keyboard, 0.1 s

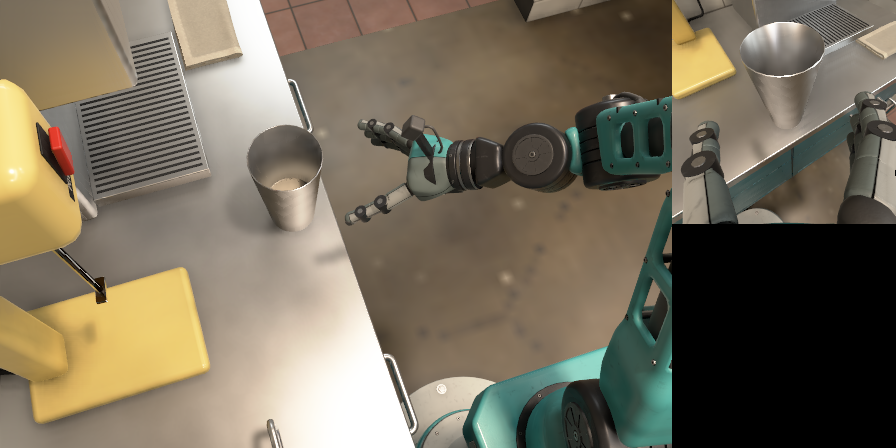R 37 755 397, -85 50 18, 21 0 98, 106, tips 0 -64 122, 19 62 123, 0 62 123, -19 62 123. Camera 924, 0 92 40, 100 0 0

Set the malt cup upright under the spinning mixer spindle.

> a1 f1
